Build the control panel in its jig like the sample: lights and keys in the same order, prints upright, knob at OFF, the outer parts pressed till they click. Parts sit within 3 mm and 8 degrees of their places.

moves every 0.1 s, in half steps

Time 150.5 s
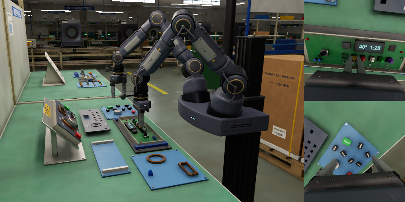C514 R450597669500600500545501589110e508485669 L486610568500600499468501595012e530491544

hold
L503500497
hold
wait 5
L504500499
L504502499502502499500
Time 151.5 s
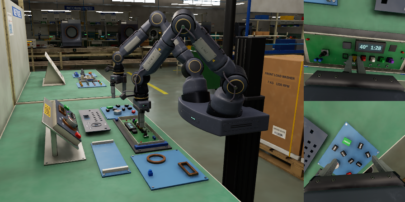C514 R450597669500600500545501589110e508485669 L486610568500600499468501595012e530491543

L504508499
L502512499
L502510499
L502508499
hold
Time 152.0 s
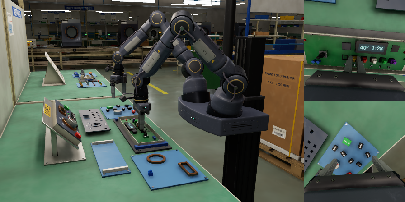C514 R450597669500600500545501589110e508485669 L486612568501600500469500595012e529493543

hold
L504502499500500500510
L504502499500500500507
hold
hold
hold
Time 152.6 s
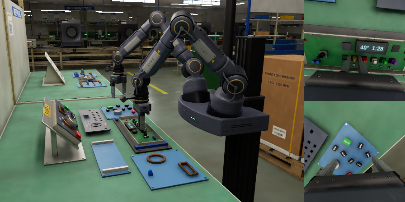C514 R450597669500600500545501589110e508485669 L486613568501600500469500595021e529493543

hold
L502496499
L503484501
L502470499
L504458488
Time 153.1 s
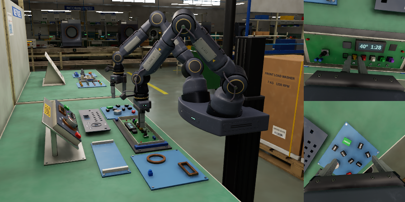C514 R450597669500600500545501589110e508485669 L487609567501600500469500595019e530491543

L505454468501500502504
L508468434
L512486401
L516496382
L515498376
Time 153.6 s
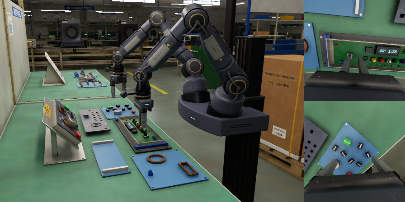C514 R450597668500600500545501589110e508485669 L489603548500600501469500595023e539487530

L515500376
L514500374
L513498376498498501500
L514498378
L515498376
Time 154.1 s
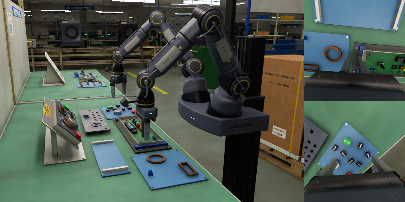C514 R450597668500600500545501589110e508485669 L492603514500600500468500595023e547489515

L514500374e522524446
L515500376
L516500377
L515504380
L512512390
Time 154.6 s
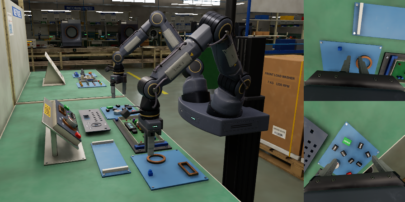C514 R450597668500600500545501589110e508485669 L496604477500600500468500595023e553495502

L510524412
L507530437
L504522466
L503512486
L501504497
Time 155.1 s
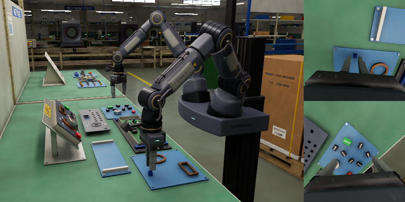C514 R450597668500600500545500589110e508485669 L497610464500600500468500595023e552503495

hold
hold
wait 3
L501498504
hold
L501498504
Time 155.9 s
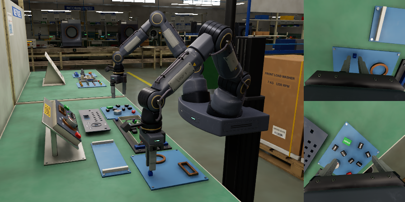C514 R450597668500600500545500589110e508485669 L497610465500600500468500595023e551503496

hold
hold
L500504500499502498500
L500512500499504498500
L500520500500504500500
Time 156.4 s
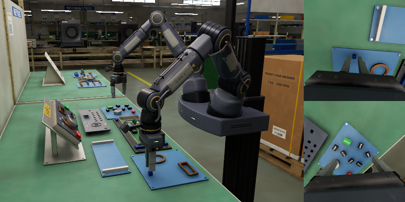C514 R450597668500600500545500589110e508485669 L497611465501600500469500595023e550504495

L502522499
L500516500500502500500
L500508500
hold
hold
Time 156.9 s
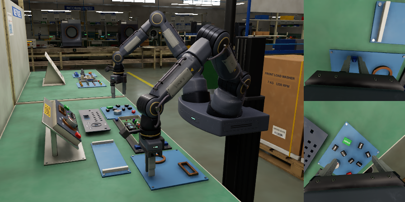C514 R450597668500600500545500589110e508485669 L497615465501600500471500596023e549507494

L503498501500500500486
hold
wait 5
L501498502500500500496
hold
hold
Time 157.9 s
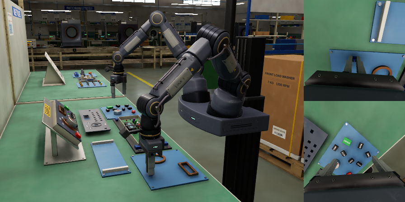C514 R450597668500600500545500589110e508485669 L497615465501600500471500596012e549506495

hold
R496498491500504500500 L501484504
R487498477500508500460 L501468513
R469500450500518500460 L497448542
R450500423500528500460 L497440574
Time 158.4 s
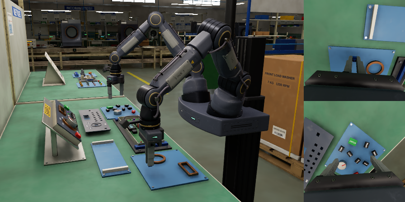C514 R445597660500600500554500584093e505486666 L496607471500600500471500596012e551501497

R441498405500534500460 L494452599500498500500
R435498395500536500460 L491470618
R433498395500536500460 L491486624
R432500394501538502460 L493494628
R435500397501538502460 L491498624
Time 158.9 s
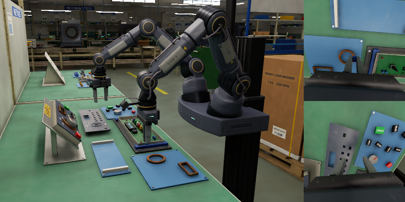C514 R426597632500600501579499561047e494496647 L493601503501600499470501595012e551490510

R435504395498538501470 L490498627e479486539
R436518398498536501500 L492498626502498499500
R441534405499534503500 L492500626
R453542424501526502500 L492500626
R466542447501518502500 L492500626
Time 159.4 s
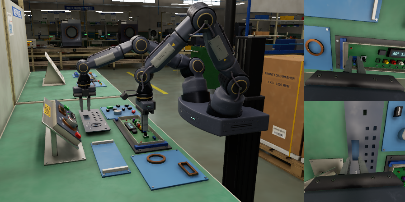C514 R411604607501600501594499535024e483517629 L491601537501600500469501595012e544486523

R481530473499512503500 L492508620500498500500
R492514490 L492520609
R500504500 L495532584
R503500501 L497536557
R503498501500500500500 L499528530
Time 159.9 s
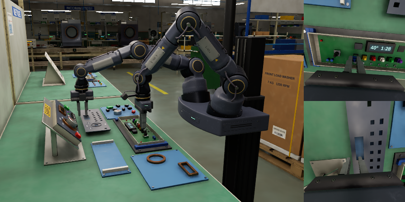C514 R409608605500600500595500532024e481524626 L489609560502600500468501595012e534489538

L500514511
L501504502
hold
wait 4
R503498501 L504500499
hold
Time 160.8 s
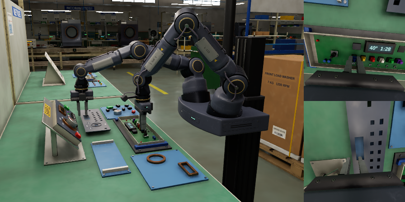C514 R409608605500600500595500532024e481524626 L489610560501600500468501595012e532490539

hold
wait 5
L502502499501500502500
L502508499
L503512501
L503510501
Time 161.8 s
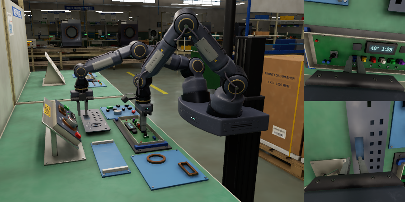C514 R409608605500600500595500532024e481524626 L489612560501600500468500595012e531491539

L502508499
hold
hold
R501506502
R501514502
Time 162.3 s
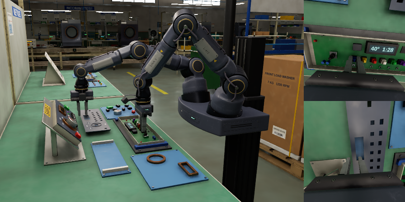C514 R409608605500600500595500532024e481524626 L489613560500600500468500595012e531491539

R501522502
R502526499
R502518499
R502508499
hold
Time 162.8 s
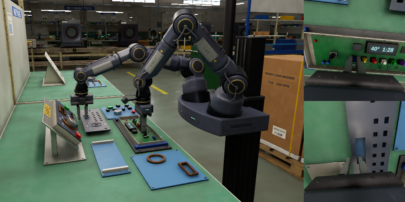C514 R409614605500600500595500532024e480528626 L489613560500600500468500595012e531491539

R503500501
R503498501499500498476 L502502499500500500510
L502502499500500500507
hold
hold
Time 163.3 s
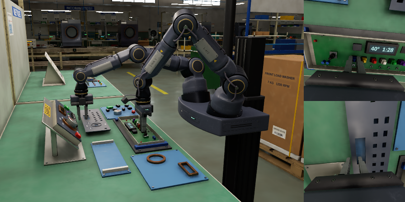C514 R409614605501600500595499532023e479528626 L489613560501600500468500595012e531491539

hold
hold
hold
hold
R504484499 L503482501
R509468496 L504466499
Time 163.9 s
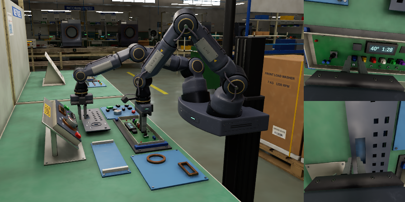C514 R409612605501600500595500532014e480528626 L489611560500600500468500595019e531491539

R527448487 L507454484
R547440473 L509454464500500500540
R568454460 L517470429500500500540
R580478453 L523490396500500500540
R585492449 L527498378500500500540
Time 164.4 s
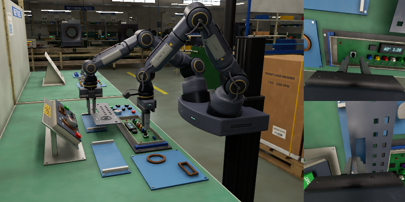C514 R425602596500600500595500532014e489510623 L492603542500600500468500595039e541486529

R585496449 L528498375500500500540
R586496451 L528498375500500500536
R588496450 L528500370e538510440
R585498449 L528506375498500501500e532516444
R585498449 L524514383
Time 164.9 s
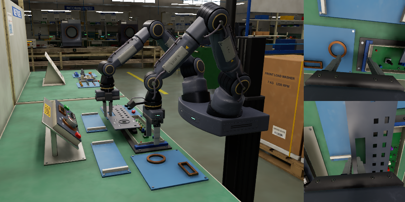C514 R445602583500600500595500532014e501498616 L499604511500600501468500595082e552487513

R588498450e539476478 L522528403
R584496452e537480479 L517536429
R576498457e534486478 L509528462
R565498463 L503514486
R546500475
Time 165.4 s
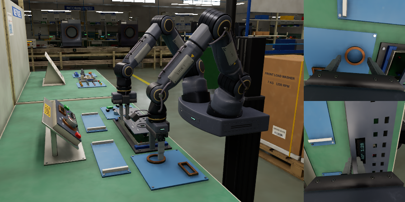C514 R468602569500600500595500532014e512493610 L502611494500600500468500595082e553493505

R529506486 L501500504
R513518495
R504524500
R501518504
R501510504
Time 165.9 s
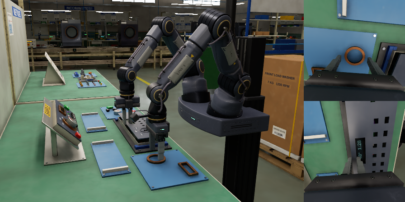C514 R470607568500600500595500532014e512494607 L502611494500600500468500595082e552493505

R501504502
hold
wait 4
R501498504 L500498504
hold
hold
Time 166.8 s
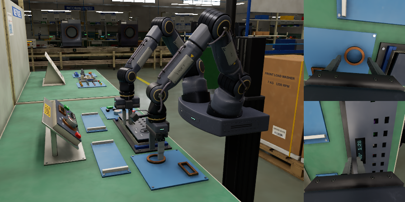C514 R470607568500600500595500532014e512495607 L502611494500600500468500595082e552493506

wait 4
R501500504
R501502504
R501508502
R501512502
R501512502
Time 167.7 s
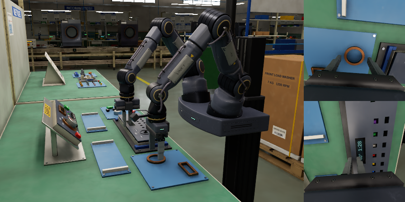C514 R470609568500600500595499532014e511496606 L502611494500600500468500595082e552493506

R501508502
hold
R501502504
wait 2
R501502502500498500510
R501504502500498500507
R501502504500500500500
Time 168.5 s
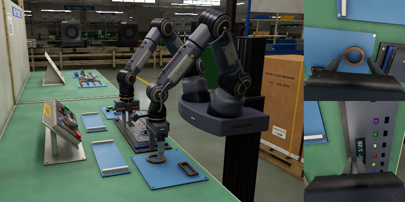C514 R470610568501600500595499532014e510496606 L502611494500600500468500595082e552493506

hold
hold
R503500501
R503496501
R503490501
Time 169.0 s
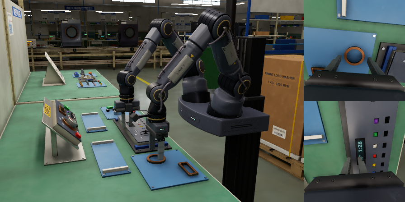C514 R470611568501600500595499532021e510497606 L502611494500600500468500595082e552493506

R509486505
R519488510
R538492515
R560496521501500502500
R563500522
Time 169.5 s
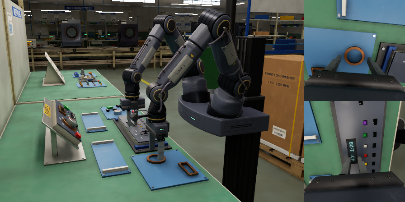C514 R478609571500600500595500532021e516492607 L502611494500600500468500595082e552493506

R550504517
R528510510
R511516506
R504522505
R504530505
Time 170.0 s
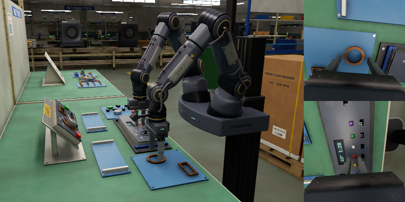C514 R484610573500600500595500532021e518489608 L502611494500600500468500595082e552493505

R504534505
R504534505
R504536505
hold
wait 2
R504532505 L498504501
